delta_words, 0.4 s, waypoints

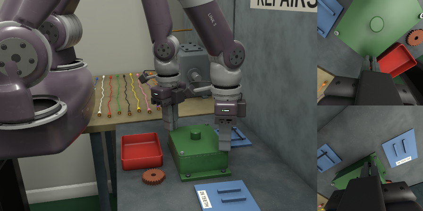R 144 353 663, 0 100 -1, -20 -1 -98, 9. L 16 353 798, 1 100 -1, -74 0 -67, 8. Base. Camera 428, -2 34 94, 100 6 0

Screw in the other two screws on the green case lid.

R right 0 tipnear 1 cw 56 close 8 L left 2 away 1 tipaway 1 cw 56 close 8 B499500500
